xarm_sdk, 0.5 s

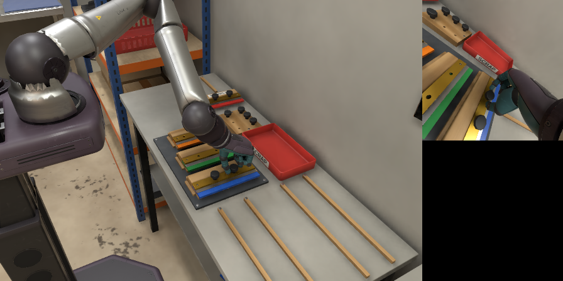R 465 -118 904, 0 0 -100, 100 0 0, 18, tips 11 24 125, 18 68 125, 6 45 69, -10 42 61, -22 40 56. Base. Camera 76 -731 1552, 36 71 -61, 89 -46 0
arm.set_servo_cartesian([465.0, -117.7, 903.6, 179.9, -0.1, 90.0])
arm.set_gripper_position(156)
arm.move_thumb(11.4, 24.2, 124.8)
arm.move_index(18.5, 68.2, 125.5)
arm.move_middle(6.3, 45.5, 69.3)
arm.move_ring(-9.5, 42.2, 61.4)
arm.move_little(-21.8, 40.1, 56.4)
base.move(0.0, 0.0, 0.0)

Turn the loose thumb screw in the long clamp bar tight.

arm.set_servo_cartesian([465.1, -117.9, 903.7, 179.9, -0.1, 90.0])
arm.set_gripper_position(2)
arm.move_thumb(7.1, 42.6, 123.4)
arm.move_index(24.9, 49.8, 122.5)
arm.move_middle(6.3, 45.4, 68.4)
arm.move_ring(-9.6, 42.1, 60.6)
arm.move_little(-21.6, 40.2, 56.6)
